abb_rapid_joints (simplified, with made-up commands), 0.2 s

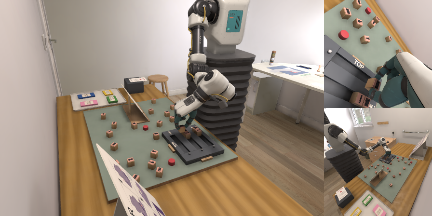R joints 26 10 73 -31 -104 69, 448 -417 91, -26 -3 -97, 9 -100 1, 9, tips 16 30 124, 16 63 125, 7 45 63, -10 43 56, -22 42 51. Torso joints 436. Base. Camera 1138 -700 534, -86 25 -44, 27 96 2
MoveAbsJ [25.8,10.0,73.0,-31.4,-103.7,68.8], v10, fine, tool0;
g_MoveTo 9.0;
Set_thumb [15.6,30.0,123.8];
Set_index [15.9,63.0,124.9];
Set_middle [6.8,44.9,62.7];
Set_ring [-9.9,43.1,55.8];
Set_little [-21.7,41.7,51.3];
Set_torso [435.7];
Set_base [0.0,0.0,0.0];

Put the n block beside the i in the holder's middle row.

MoveAbsJ [26.9,6.6,71.0,-34.2,-101.4,67.7], v150, fine, tool0;
g_MoveTo 0.0;
Set_thumb [17.1,42.0,120.6];
Set_index [17.5,51.0,121.3];
Set_middle [6.8,44.4,63.4];
Set_ring [-10.3,42.6,56.0];
Set_little [-21.2,41.3,51.7];
